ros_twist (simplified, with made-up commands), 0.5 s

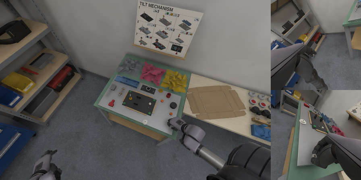R 219 -366 791, 2 0 -100, 100 0 2, 10, tips 15 34 124, 22 60 125, 5 60 125, -11 40 64, -27 38 58. L 456 339 888, 0 0 -100, -100 0 0, 96, tips 15 12 123, 26 -105 124, 5 -106 125, -16 -106 122, -40 -102 103. Base. Head -36 60. Camera 214 -39 1668, 41 -29 -87, -58 -81 0

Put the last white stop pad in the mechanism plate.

right_twist: {linear: {x: 0.089, y: 0.016, z: 0.028}, angular: {x: 0.00, y: 0.00, z: 0.00}}
right_gripper: {position: 0.000}
right_thumb: {thumb_x: -0.001, thumb_y: -0.009, thumb_z: 0.004}
right_index: {index_x: 0.000, index_y: 0.000, index_z: 0.001}
right_middle: {middle_x: 0.000, middle_y: 0.002, middle_z: 0.000}
right_ring: {ring_x: 0.000, ring_y: 0.000, ring_z: -0.009}
right_little: {little_x: 0.000, little_y: 0.000, little_z: -0.006}
left_twist: {linear: {x: 0.000, y: 0.000, z: 0.000}, angular: {x: 0.00, y: 0.00, z: 0.00}}
left_gripper: {position: 0.096}
left_thumb: {thumb_x: 0.000, thumb_y: 0.000, thumb_z: 0.000}
left_index: {index_x: 0.000, index_y: 0.000, index_z: 0.000}
left_middle: {middle_x: 0.000, middle_y: 0.000, middle_z: 0.000}
left_ring: {ring_x: 0.000, ring_y: 0.000, ring_z: 0.000}
left_little: {little_x: 0.000, little_y: 0.000, little_z: 0.000}
cmd_vel: {linear: {x: 0.000, y: 0.000}, angular: {z: 0.000}}
head: {pan: 0.00, tilt: 0.00}
